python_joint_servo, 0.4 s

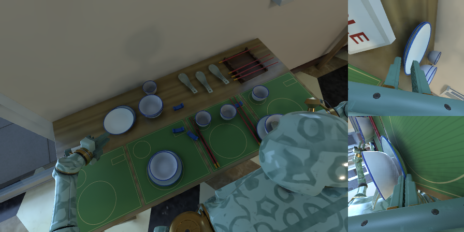R joints 136 134 -130 128 152 -87 29, 303 -318 25, 22 86 -45, -12 -43 -89, 1. L joints 82 83 -74 87 -56 51 8, 608 440 52, 58 -57 -58, 41 -41 81, 20. Torso joints 135. Base. Camera 213 208 784, 44 -10 -89, -40 -91 -9
right.servo_j([2.368, 2.336, -2.276, 2.238, 2.654, -1.519, 0.506])
right.gripper.move(0.001)
left.servo_j([1.433, 1.444, -1.299, 1.514, -0.970, 0.889, 0.146])
left.gripper.move(0.020)
torso.move(0.135)
base.move(0.000, 0.000, 0.000)

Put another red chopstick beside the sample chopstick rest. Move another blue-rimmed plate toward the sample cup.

right.servo_j([2.373, 2.330, -2.280, 2.232, 2.665, -1.525, 0.498])
right.gripper.move(0.000)
left.servo_j([1.430, 1.439, -1.298, 1.502, -0.965, 0.892, 0.134])
base.move(0.000, 0.000, -0.001)
